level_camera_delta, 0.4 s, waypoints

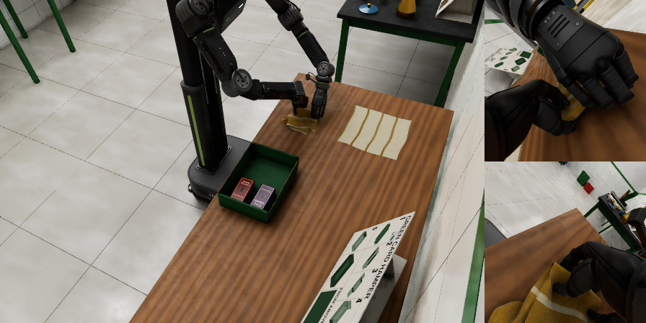R 171 1261 1408, -2 100 -7, 33 7 94, 30, tips 13 18 105, 18 61 105, 4 61 105, -10 62 102, -23 63 92. L 252 1261 1380, -3 100 -6, 33 7 94, 30, tips 13 -18 105, 17 -61 105, 3 -61 105, -10 -61 102, -23 -63 92. Base. Camera 2075, -5 75 66, 100 7 0

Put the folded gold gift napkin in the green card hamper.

R500501500500500500486t500506500i500491500m500492501r500492500l500492500 L500501500500500500485t500491500i500509500m500507500r500509500l500508500 B500500500
